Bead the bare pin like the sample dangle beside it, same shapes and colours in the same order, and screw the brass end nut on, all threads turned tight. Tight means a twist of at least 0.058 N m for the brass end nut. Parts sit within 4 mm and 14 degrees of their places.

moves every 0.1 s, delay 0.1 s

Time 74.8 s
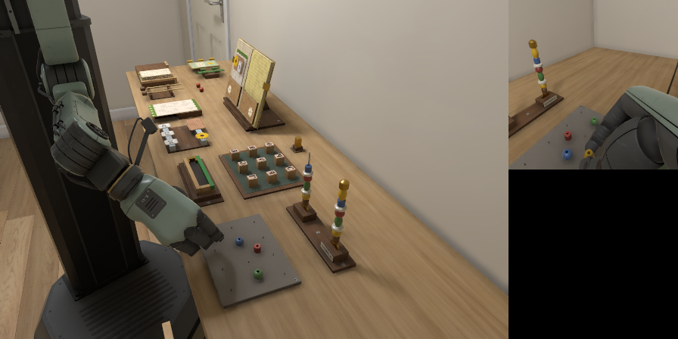C533 R477615384547581536561500420000t519543649i522569650m508552580r487549572e392573462

R524474523500515500500m500501497r500501497
R523478523500514500500
R522480522500514499500
R521481521500514499500m500501499r499502499
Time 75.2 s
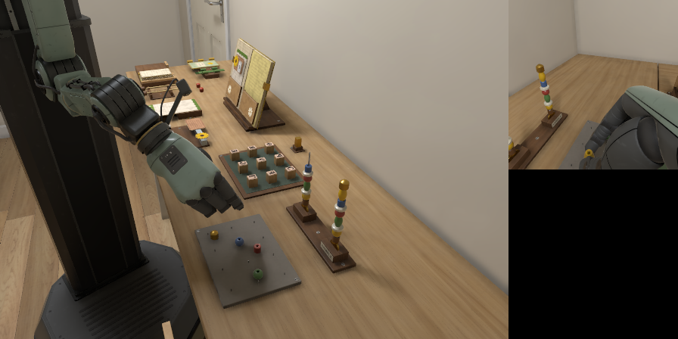C533 R488604393552582524542500409000t519543649i522569650m508553577r487550569e386573468

R521482520500514499500
R521482520500513499500
R522481521501513500500
R524479520501514500500
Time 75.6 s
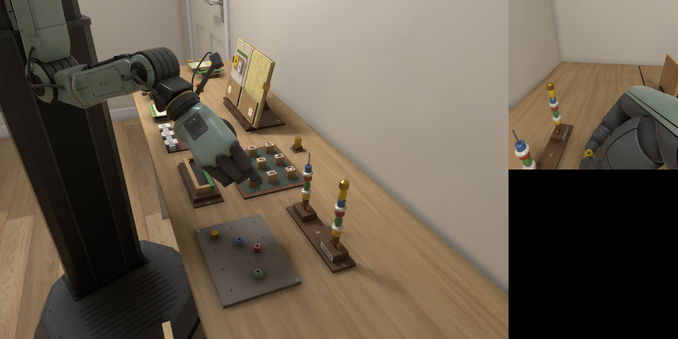C533 R497596402557581513522499403000t519543649i522569650m508554576r486552568e382572467

R529476519500514499500
R532475517500511499500
R528480511501507500500
R520486505
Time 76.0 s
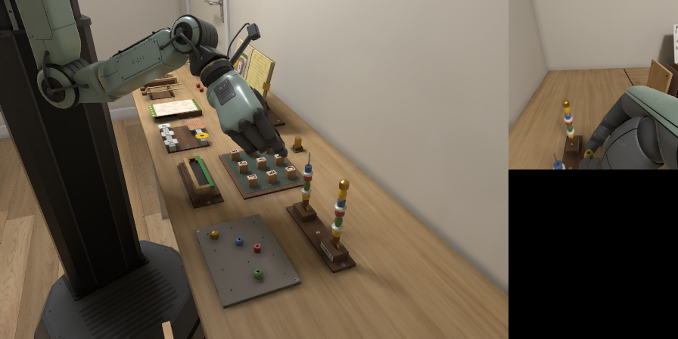C533 R510585410559580502503499400000t519542649i522569650m508554576r486552568e392573461

R510493501
hold
R499500500500500500500
hold
